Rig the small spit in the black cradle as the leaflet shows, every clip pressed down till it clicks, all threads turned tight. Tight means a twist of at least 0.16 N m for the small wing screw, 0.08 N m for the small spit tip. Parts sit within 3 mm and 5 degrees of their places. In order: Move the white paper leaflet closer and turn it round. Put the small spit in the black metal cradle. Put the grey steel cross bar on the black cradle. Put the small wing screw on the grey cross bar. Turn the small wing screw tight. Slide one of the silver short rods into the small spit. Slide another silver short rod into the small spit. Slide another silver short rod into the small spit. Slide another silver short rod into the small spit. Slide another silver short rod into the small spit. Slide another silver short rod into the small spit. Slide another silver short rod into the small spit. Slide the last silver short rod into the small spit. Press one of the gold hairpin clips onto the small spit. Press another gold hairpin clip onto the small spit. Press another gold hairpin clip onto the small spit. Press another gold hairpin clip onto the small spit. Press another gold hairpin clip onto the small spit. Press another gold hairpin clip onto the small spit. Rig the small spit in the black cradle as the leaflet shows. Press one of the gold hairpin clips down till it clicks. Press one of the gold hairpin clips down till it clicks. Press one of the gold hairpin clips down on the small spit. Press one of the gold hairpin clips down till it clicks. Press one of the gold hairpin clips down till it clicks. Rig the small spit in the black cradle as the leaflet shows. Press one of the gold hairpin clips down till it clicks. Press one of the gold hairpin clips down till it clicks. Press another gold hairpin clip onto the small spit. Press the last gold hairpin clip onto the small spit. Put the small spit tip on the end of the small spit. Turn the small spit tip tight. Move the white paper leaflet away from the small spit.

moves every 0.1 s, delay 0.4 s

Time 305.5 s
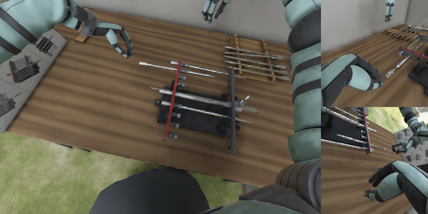C563 R551560368513598515414519453016t513525605i518554606m504554606e583533308 L479576334551577461448491415003t513468605i518453605m503453605e404552271

hold
L500500499
L500503499
L500507499
L501510499
L503513499
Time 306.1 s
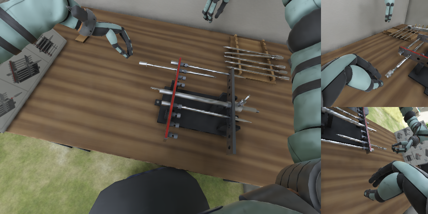C563 R551560368514598515414519453016t513525605i518554606m504554606e583533308 L479576334551577461448491415003t513468605i518453605m503453605e404552271

L504513498
L507509497
L510506496
L512503496
L513500496
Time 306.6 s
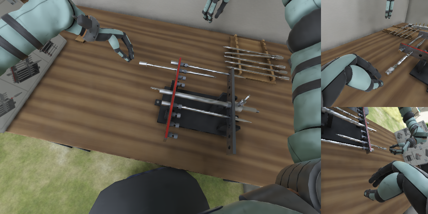C563 R551560368514598515414519453016t513525605i518554606m504554606e583533308 L480581335551577461448491415003t513468605i518453605m503453605e405555271

L514498495
L514498494i500499501
L513498495
L512497495
L509497496i500497501
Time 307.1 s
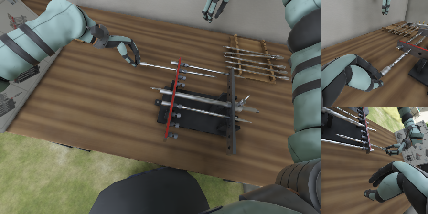C563 R551560368514598515414519453016t513525605i518554606m504554606e583533308 L485585333550577461448491415002t513468605i518454605m503453605e407557272

L506497497
L504497498
hold
hold
hold
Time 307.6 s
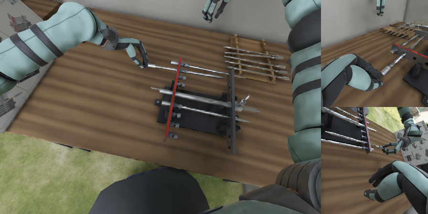C563 R551560368514598515414519453016t513525605i518554606m504554606e583533308 L492585332550577461448491415003t513468605i518454605m503453605e409556273

Li500501500
L498498499
hold
hold
hold
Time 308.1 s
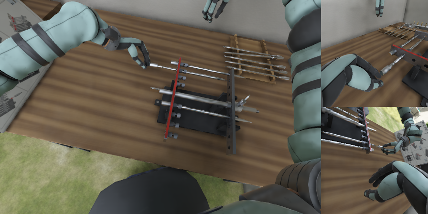C563 R551560368514598515414519453016t513525605i518554606m504554606e583533308 L493584331551577461448491415003t513468605i518452606m503453605e410556274

L501498498
L502498498
L504498497
L506498497
L508498497
L509499496
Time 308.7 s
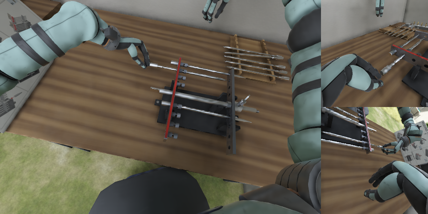C563 R551560368514598515414519453016t513525605i518554606m504554606e583533308 L493584331551577461448491415003t513468605i518453606m503453605e410556273

L508499496
L506498498
hold
hold
L500498498
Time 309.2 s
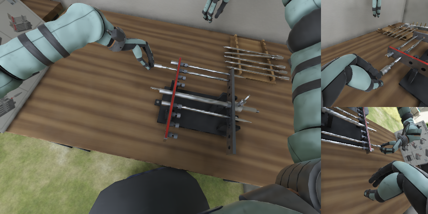C563 R551560368514598515414519453016t513525605i518554606m504554606e583533308 L497584330550577461448491415003t513468605i518453606m503453605e412556274

hold
hold
hold
L501498498
L504498498
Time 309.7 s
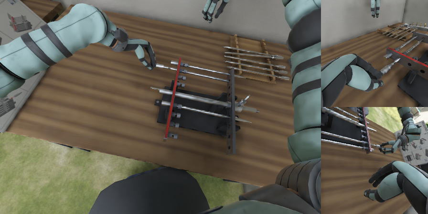C563 R551560368514598515414519453016t513525605i518554606m504554606e583533308 L499584330551577461448491415003t513468605i518453606m503453605e413556275

L509498497
L513498495e508498504
L517498494i500499499e510497504
L519498495e512499505
L517498495i500499500e512500504
